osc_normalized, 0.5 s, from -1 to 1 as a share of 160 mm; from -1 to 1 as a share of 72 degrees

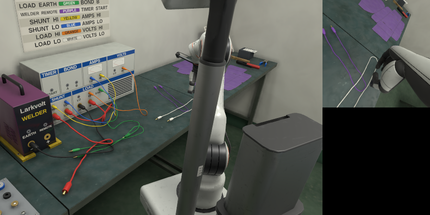R 630 -341 77, -10 21 -97, 46 -85 -24, 5, tips 25 48 154, 25 86 156, 9 61 104, -14 57 93, -30 55 84. Base. Camera -440 486 717, 75 -44 -49, -47 -88 8

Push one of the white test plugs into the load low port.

[-0.084, 0.395, 0.134, 0.018, -0.091, 0.406, 0.87, -0.005, -0.012, 0.001, -0.003, 0.012, 0.002, 0.001, 0.004, 0.007, 0.000, 0.000, 0.000, 0.000, 0.000, 0.000, 0.000, 0.000, 0.000]
